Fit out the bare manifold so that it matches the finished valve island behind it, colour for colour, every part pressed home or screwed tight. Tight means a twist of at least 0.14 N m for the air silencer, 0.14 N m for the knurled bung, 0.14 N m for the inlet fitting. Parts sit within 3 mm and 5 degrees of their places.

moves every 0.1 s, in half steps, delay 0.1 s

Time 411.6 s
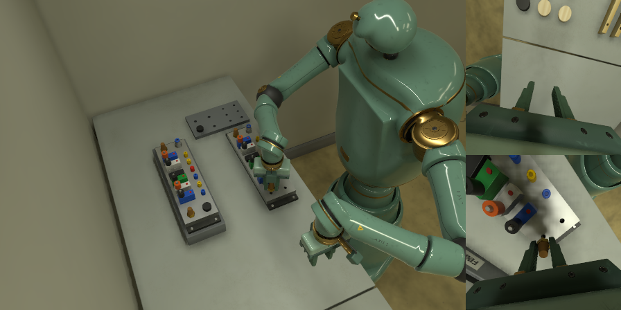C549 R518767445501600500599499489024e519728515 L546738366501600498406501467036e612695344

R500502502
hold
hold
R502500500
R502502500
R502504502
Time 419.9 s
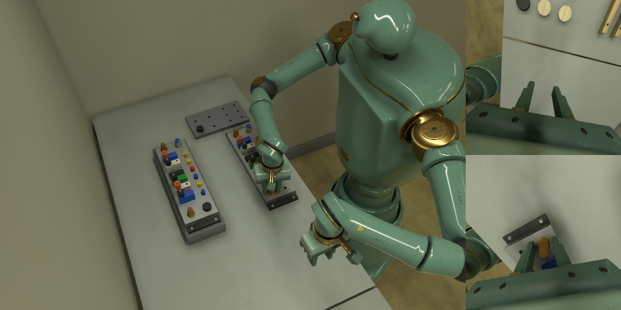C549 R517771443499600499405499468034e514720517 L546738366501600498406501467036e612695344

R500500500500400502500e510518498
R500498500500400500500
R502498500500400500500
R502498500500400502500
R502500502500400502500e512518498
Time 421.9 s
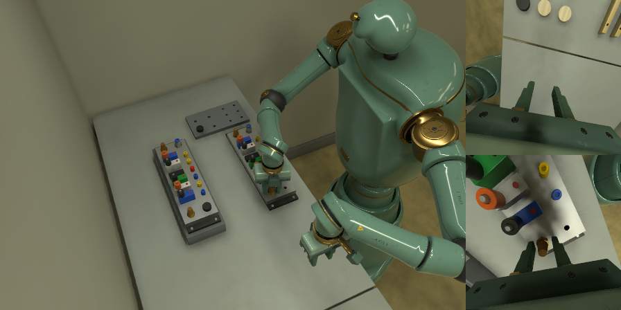C549 R518771445501600501600499507034e522732515 L546738366501600498406501467036e612695344

R500500500500500500466
R500500502
hold
hold
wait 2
R500500502500516500500
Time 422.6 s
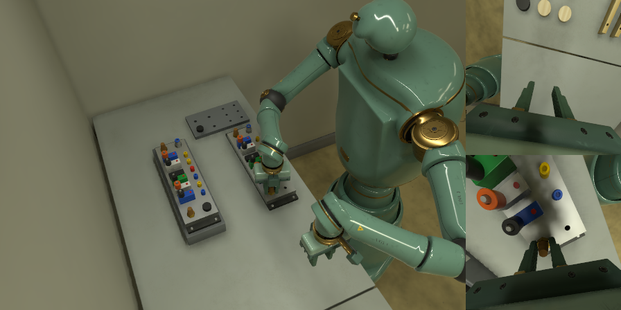C549 R518771445501600501600499507024e522732515 L546738366501600498406501467036e612695344

R500500502500536500500e500500502
R500500502500556500500
R502500502500572500500
R502500502500586500500
R502500502500596500500e492490504
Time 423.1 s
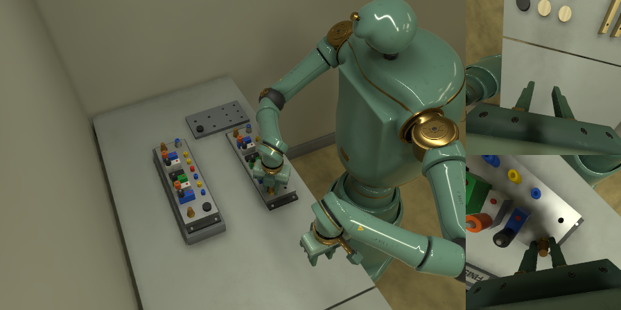C549 R518771445501600500589499455024e520730515 L546738366501600498406501467036e612695344

R502500502500600500500
R502500502500602500500
R502500502500600500500
R502500502500600500500e492488504
R502500502500600500500
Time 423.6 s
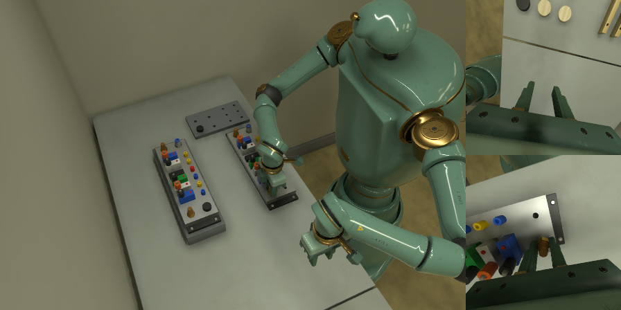C549 R518771444501600499520499402024e518726516 L546738366501600498406501467036e612695344

R502500502500600500500
R500500502500600500500
R500500502500602500500e492488504
R500500502500602500500
R500500502500600500500
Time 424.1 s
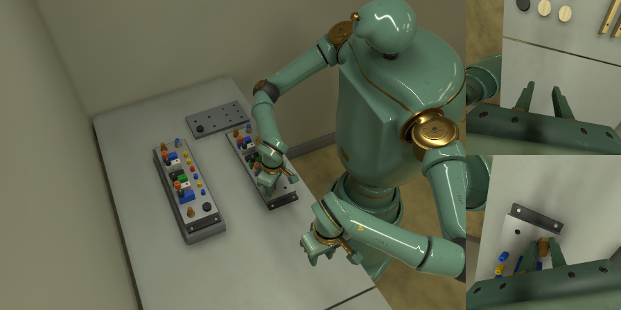C549 R518771443500600499435499424024e515723516 L547738366501600498406501467036e612695344

R500500502500600500500
R500500502500600500500e494488502
R500500502500600500500
R500500502500600500500
R500500502500600500500
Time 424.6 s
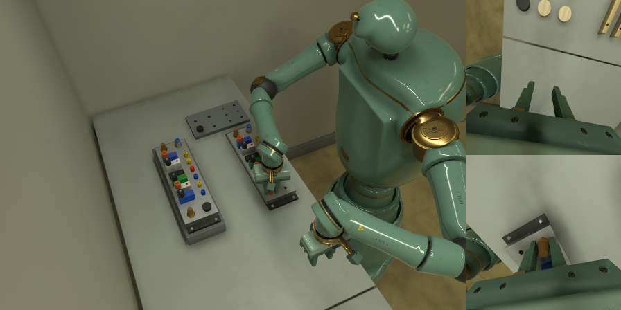C549 R517771444499600499400499505024e513718517 L547738366501600498406501467036e612695344

R500500502500600500500
R500500502500600500500e494488502
R500500502500600500500
R500500502500600500500
R502500502500600500500
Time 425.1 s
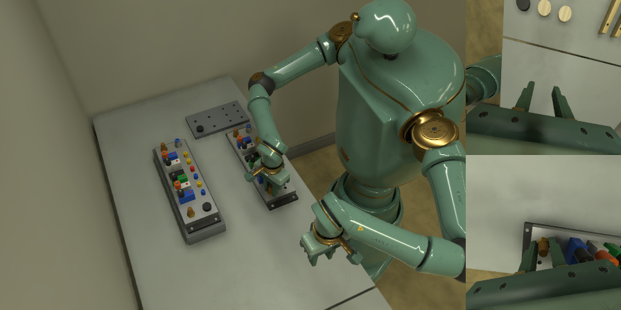C549 R516771444499600501442499582024e511714517 L547738366501600498406501467036e612695344

R502500502500602500500e496486500
R502500502500600500500
R500500502500592500500
R500500502500582500500
R500500502500564500500
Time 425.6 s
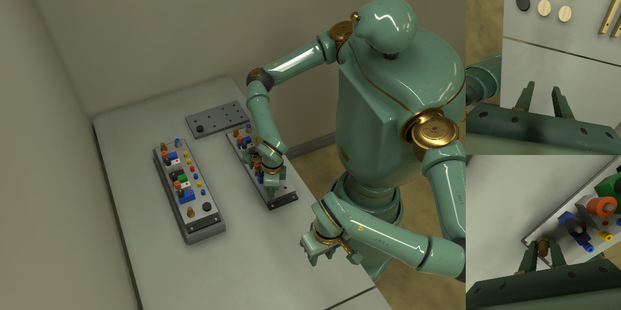C549 R517772445500600501523499597024e510710516 L547738366501600498406501467036e612695344

R500500502500546500500
R500500502500526500500
hold
hold
R500500502500498500515
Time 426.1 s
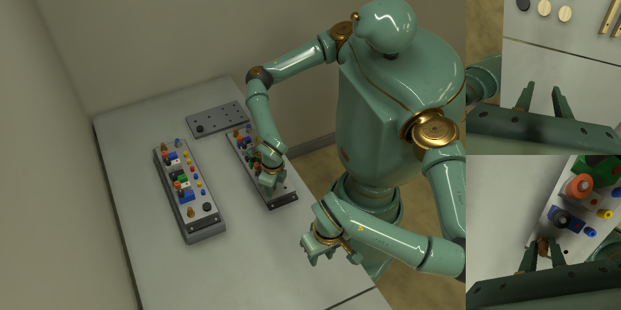C549 R517772445500600501544499590024e510708516 L547738366501600498406501467036e612695344

R500500502500498500510
hold
hold
hold
hold
R502498500500484500500
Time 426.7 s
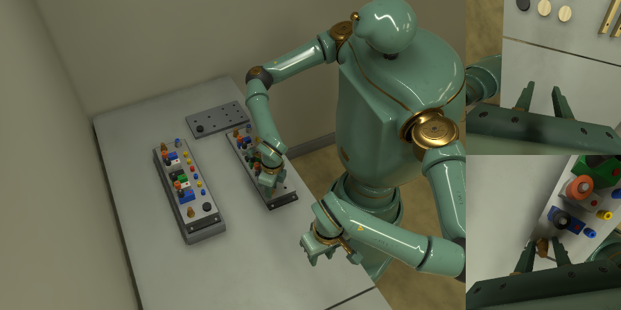C549 R517772445500600501544499590034e510708516 L546738366501600498406501467036e612695344

R502500500500466500500
R502500500500444500500e504516500
R500500500500428502500
R500500500500414500500
R500498502500406500500
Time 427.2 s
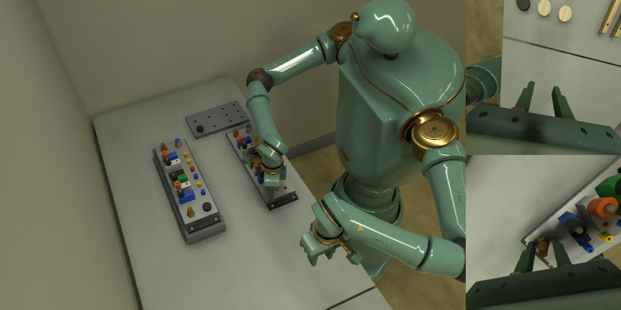C549 R516772445499600501492499600034e511711516 L546738366501600498406501467036e612695344

R502498502500400500500
R500498500500400502500e508522500
R500500500500400500500
R502500500500400500500
R500500500500400500500
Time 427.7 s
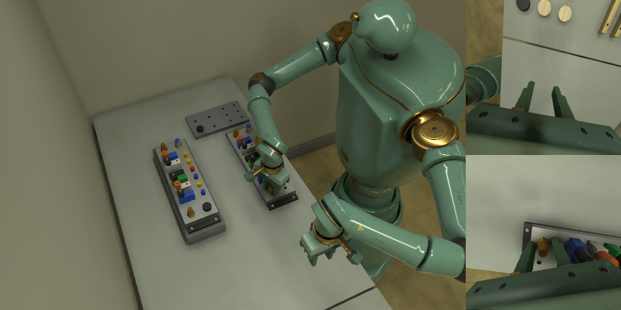C549 R516772444499600500422499563034e512715517 L546738366501600498406501467036e612695344

R500500500500400502500
R500498500500402502500e508518498
R502498500500400500500
R502500500500400500500
R502500502500400502500
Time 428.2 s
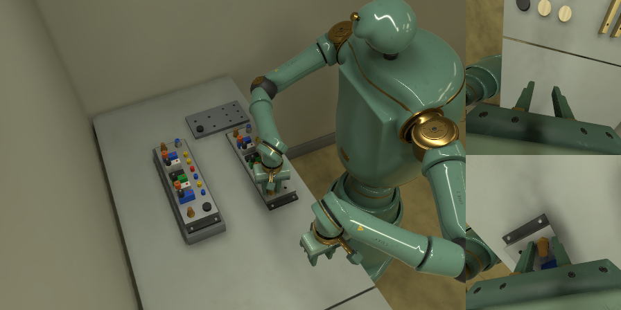C549 R517771443499600499405499469034e514720517 L546738366501600498406501467036e612695344

R502500502500400502500e510518498
R500498500500400500500
R502500500502400500500
R502498500500400502500
R500498500500400502500e510520498
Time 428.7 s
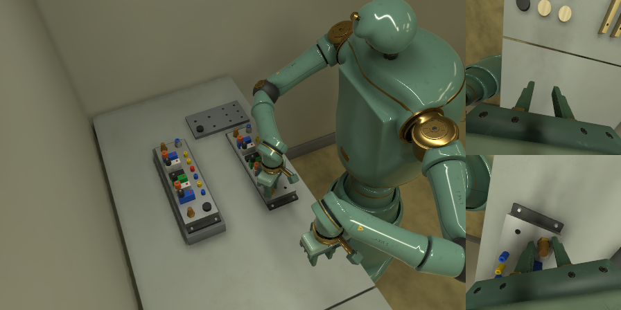C549 R518771444500600499466499406034e516724516 L546738366501600498406501467036e612695344

R500500502500400500500
R500500502500400500500
R500500500500402500500
R502498500500402500500
R502498500500400500500e514518497
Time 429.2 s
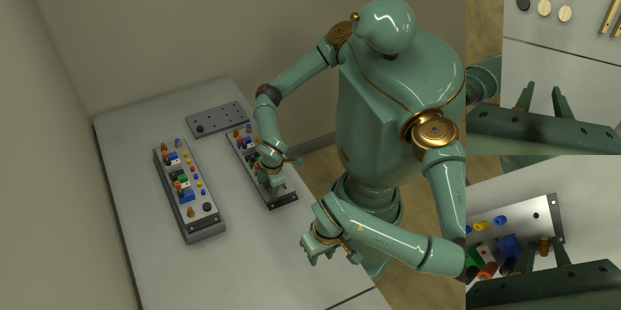C549 R518771444501600499545499411034e518727516 L546738366501600498406501467036e612695344

R500500500500400500500
R500500500500402502500
R502500502500408502500
R500500502500418500500
R500500500500434500500e510514496
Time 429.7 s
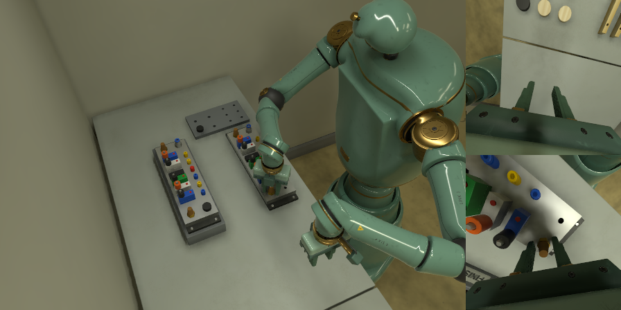C549 R518771445501600500599499484034e521731515 L546738366501600498406501467036e612695344

R502500500500454500500
R502498500500476500500
hold
hold
hold
R500500500500500500466
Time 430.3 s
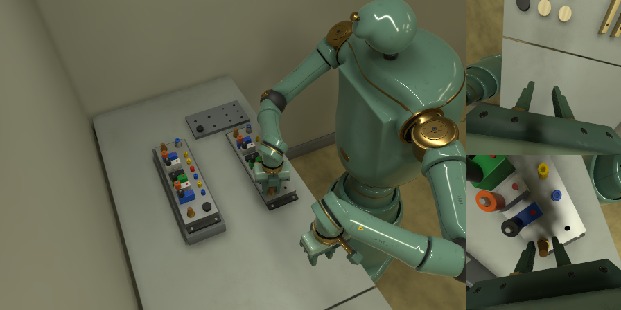C549 R518771445501600501600499505034e522733515 L546738366501600498406501467036e612695344

R500500498
hold
hold
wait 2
R502500500500516500500
R502500500500536500500
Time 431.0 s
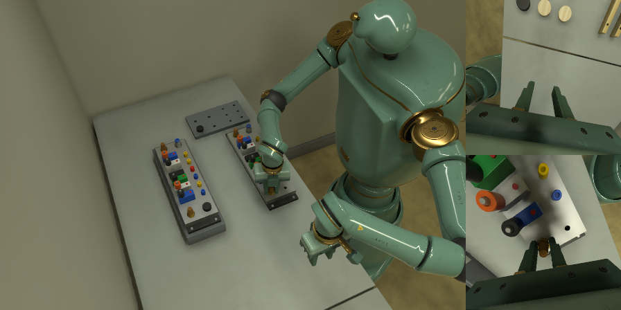C549 R518771445501600501600499505024e522733515 L546738366501600498406501467036e612695344

R502500500500556500500
R502500500498572500500
R502500498500586500500e496492502
R500500498500596500500
R500500500500600500500
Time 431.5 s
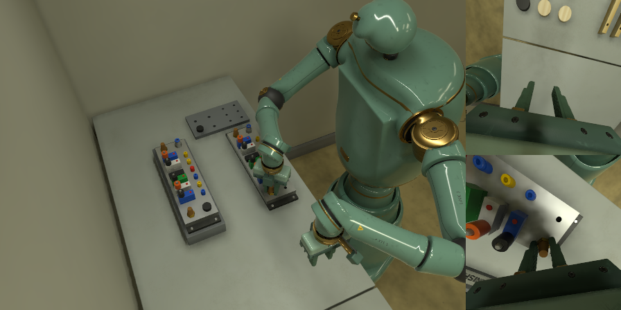C549 R518772445501600500584499446024e520730515 L546737366501600498406501467036e612695344

R500500500500600500500
R500500500500600500500e492490504
R500500500500600500500
R500500500500600500500
R500500500500600500500
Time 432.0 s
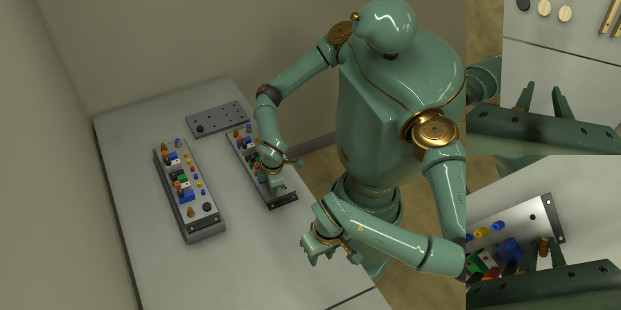C549 R518772444501600499509499400024e517726516 L547738366501600498406501467036e612695344

R500500500500600500500e492488502
R500500500500600500500
R500500500500600500500
R500502502500600500500
R500502502500600500500e496490502
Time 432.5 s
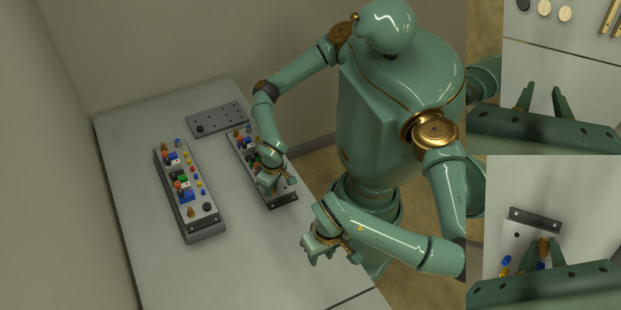C549 R518772443500600499427499431024e515722516 L547738366501600498406501467036e612695344

R500502502500600500500
R500502502500600500500
R500502502500600500500
R500502502500600500500
R500502502500600500500e494490500
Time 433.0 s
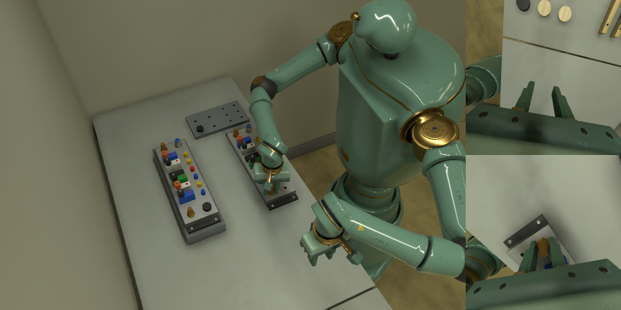C549 R517772443499600499401499516024e513717517 L547738366501600498406501467036e612695344

R500502502500600500500
R502502502500600500500
R502502502500600500500
R502500502500600500500
R502500502500600500500e496488500
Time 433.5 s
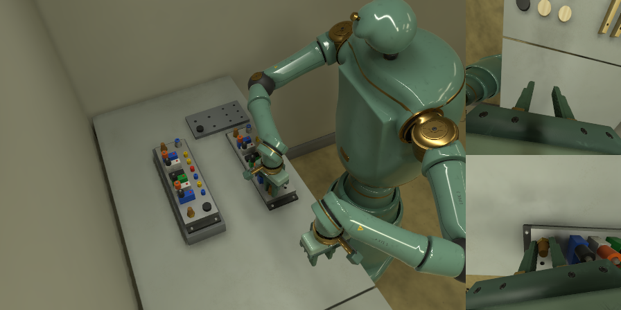C549 R516772444499600500451499587024e511713517 L546738366501600498406501467036e612695344

R502502502500600500500
R502500500500592500500
R502500500500582500500
R502500500500566500500
R502500500500548500500
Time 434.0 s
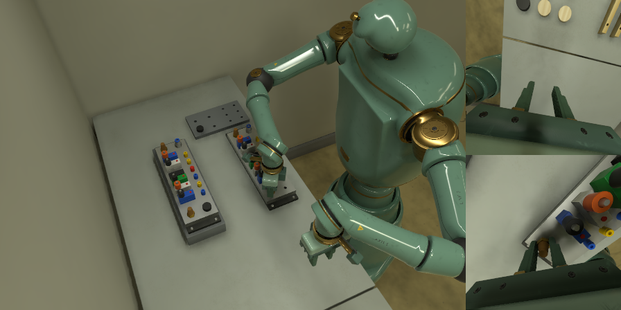C549 R516772445499600501525499597024e510710516 L546738366501600498406501467036e612695344

R502500500500526500500
hold
hold
R502500500500498500514
R502500500500498500510
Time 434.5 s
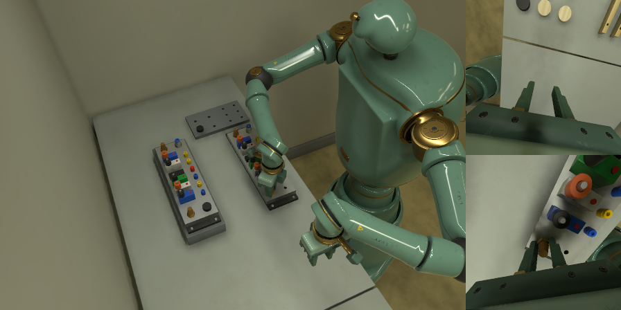C549 R517772445500600501546499589024e510709516 L546738366501600498406501467036e612695344

hold
R500498500500500500500
hold
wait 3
R498498502
hold
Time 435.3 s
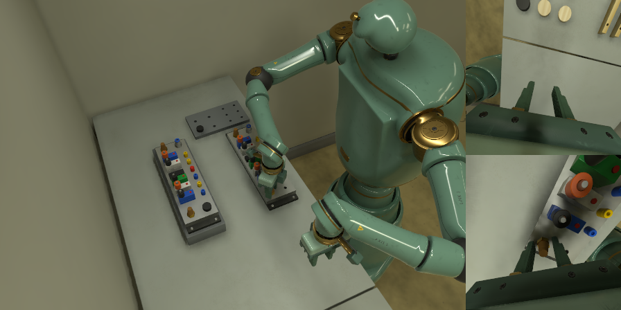C549 R517772445500600502545499589034e510709516 L546738366501600498406501467036e612695344

hold
hold
R502500500500484500500
R502500500500466500500
R502500500500444500500e504518502
R500500500500428500500
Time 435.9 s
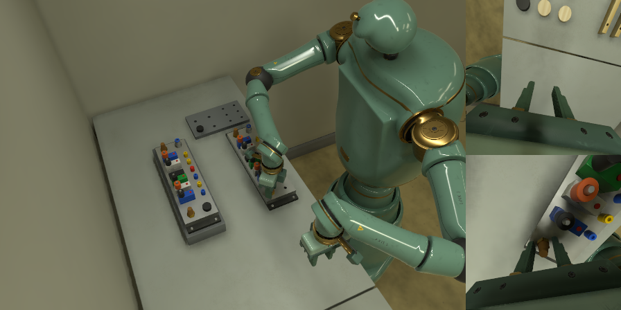C549 R516772445499600501530499595034e510710516 L546738366501600498406501467036e612695344

R500500500500414500500
R500498502500404500500
R502500502500400500500
R500500500500400500500
R500500500500402500500e510522500
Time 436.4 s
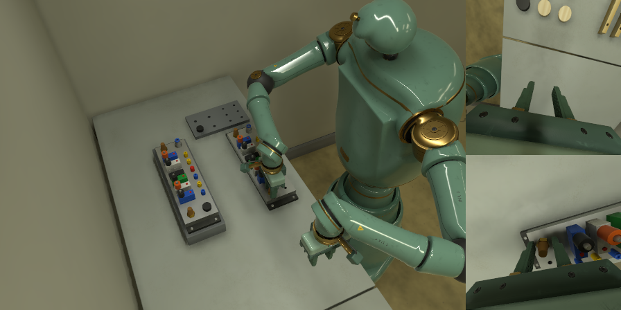C549 R516772445499600501450499587034e511714517 L546738366501600498406501467036e612695344

R502500500500400500500
R502500500500400502500
R500500500500400502500
R500498500500400500500
R502498500502400500500e508518498
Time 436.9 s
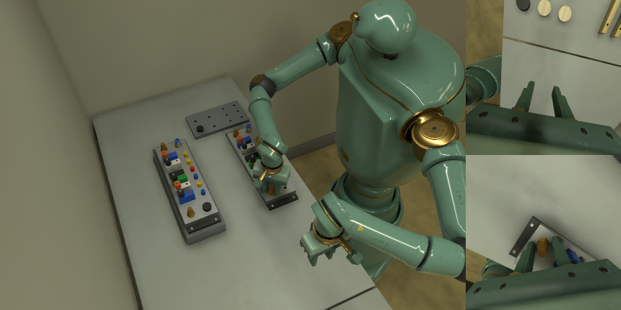C549 R516772444499600499401499515034e513719517 L546738366501600498406501467036e612695344

R502498500500400500500
R502500500500400500500
R500500502500400502500
R502500502500400502500
R500498500500400500500e512518498
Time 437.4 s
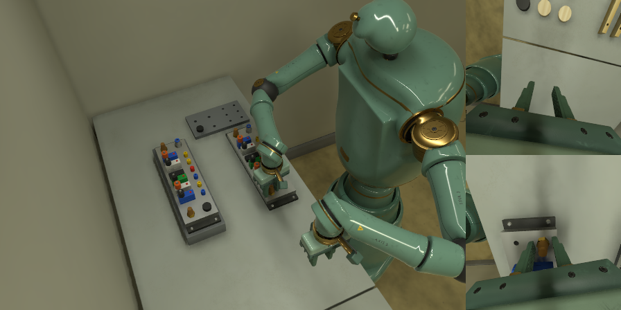C549 R517772444499600499428499431034e515723517 L546738366501600498406501467036e612695344

R500498500500400500500
R500500500500400500500
R500500502500400502500
R500498500500400500500e510518498
R502498500500400500500
